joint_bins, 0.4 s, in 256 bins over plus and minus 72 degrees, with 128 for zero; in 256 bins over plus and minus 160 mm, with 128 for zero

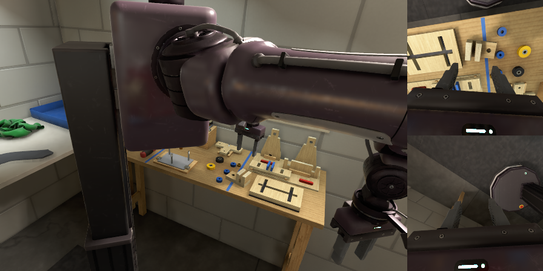R joints 107 64 -127 115 -67 -3 -129, 402 -299 211, 0 0 -100, -100 5 0, 50. L joints 97 50 -124 111 -62 -6 3, 409 234 167, -1 1 -100, -58 81 1, 62. Torso joints 873. Base. Camera -12 -544 649, 25 86 -44, 96 -26 5

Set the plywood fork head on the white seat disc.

128 128 128 128 128 128 128 115 105 119 130 110 142 119 118 143 129 128 128 128
